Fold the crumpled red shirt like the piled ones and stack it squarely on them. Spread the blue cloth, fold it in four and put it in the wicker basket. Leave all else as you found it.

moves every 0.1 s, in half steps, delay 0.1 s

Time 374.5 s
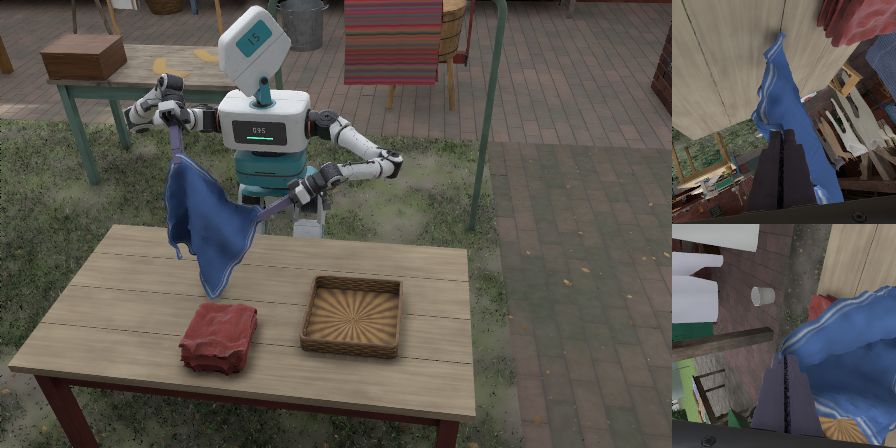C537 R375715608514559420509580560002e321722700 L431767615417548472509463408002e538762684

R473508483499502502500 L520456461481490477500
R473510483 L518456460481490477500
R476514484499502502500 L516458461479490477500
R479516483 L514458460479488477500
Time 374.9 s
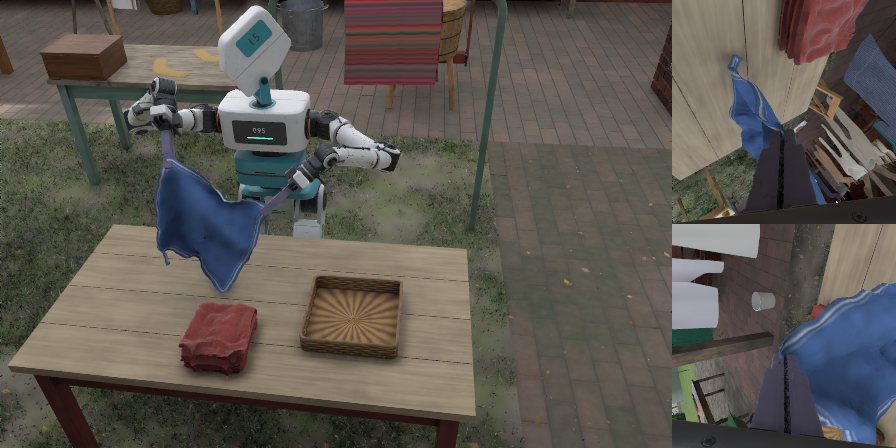C537 R370717605512558420509580560002e320724701 L435759608427556460508450414002e534753680

R481518484499502502500e490508504 L514460460480488479500
R479522483e486512507 L513464462482490480500
R481524484497502501500 L510464463482490480500
R484526485 L509466462483490478500
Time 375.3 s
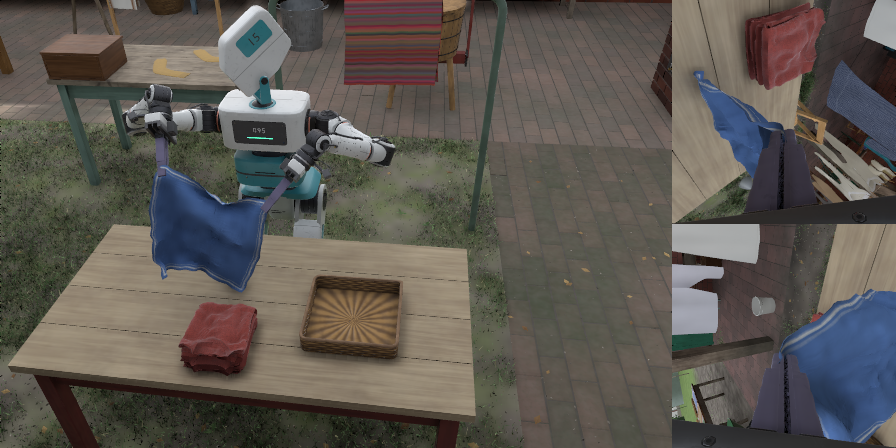C537 R365723601511557419509581558002e318727701 L438749598442560445505436424002e529746676

R486526486499502502500 L508468464482490480500
R486526486 L507470466482492480500
R488526487 L504472467483492483500
R490526487 L504474469485492483500
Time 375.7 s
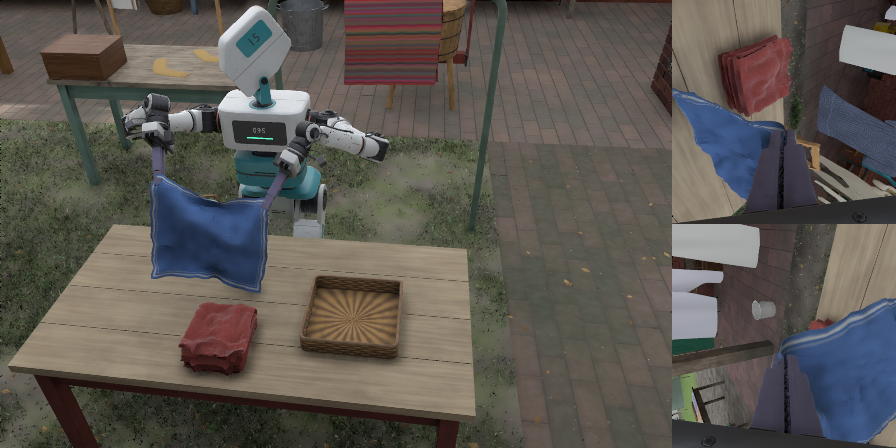C537 R363729598510558419509581558002e316730701 L439743591454560435499426432002e523740673

R494526489499502502500 L502476473487492484500
R496522490 L502476475486494486500
R496522490 L501482477488494487500
R495520491 L500484478489494489500
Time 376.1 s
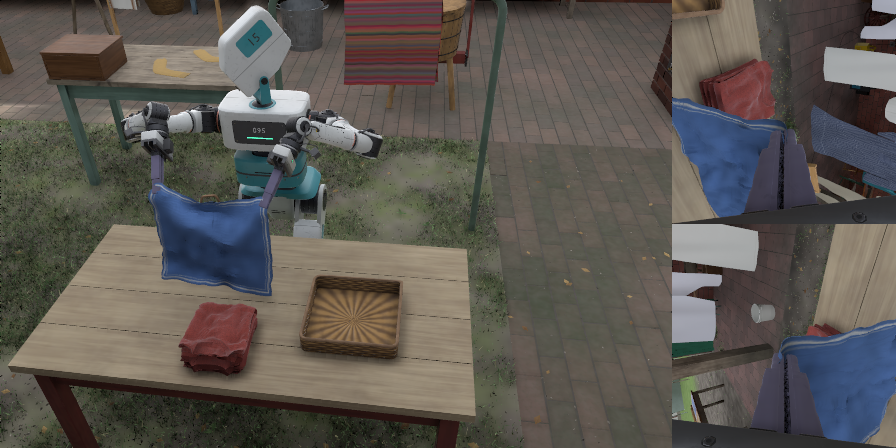C537 R362733595508557419509581558002e315733701 L439738586463559428495421439002e518736671

R497516492 L500486483491496490500
R498512495499500502500 L501486487492496493500
R499508497 L500492494495498496500
L499498497
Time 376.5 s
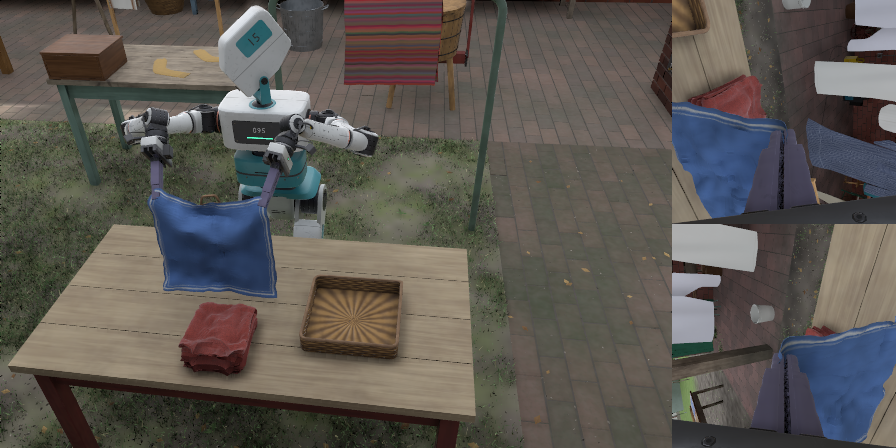C537 R361736594508557418508581558002e315734701 L439736583469557424492418443002e515734671

hold
hold
hold
hold
